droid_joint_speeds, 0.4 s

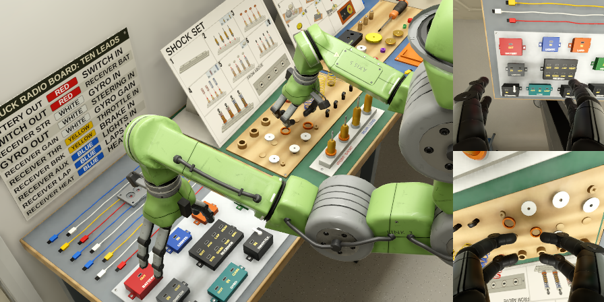R joints -1 -10 44 70 140 109 70, 541 -209 55, 24 -7 -97, 25 97 -1, 33, tips 18 -24 130, 18 25 131, -18 24 130, -18 -24 131. L joints 16 -19 77 53 123 144 -163, 472 311 152, 0 0 -100, 0 -100 0, 126, tips 18 74 147, 18 -74 147, -18 -74 147, -18 74 147. Torso joints 816. Base. Camera 3 664 910, 49 -54 -69, -79 -61 -8

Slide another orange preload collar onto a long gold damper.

[0.02, 0.31, -0.21, -0.30, 0.29, -0.30, -0.34, 0.74, 0.000, 0.000, 0.000, 0.000, 0.000, 0.000, 0.000, 0.000, 0.000, 0.000, 0.000, 0.000, 0.00, -0.01, 0.01, 0.01, 0.00, 0.00, 0.00, 0.00, 0.000, 0.000, 0.000, 0.000, 0.000, 0.000, 0.000, 0.000, 0.000, 0.000, 0.000, 0.000, 0.000, 0.000, 0.000, 0.000]
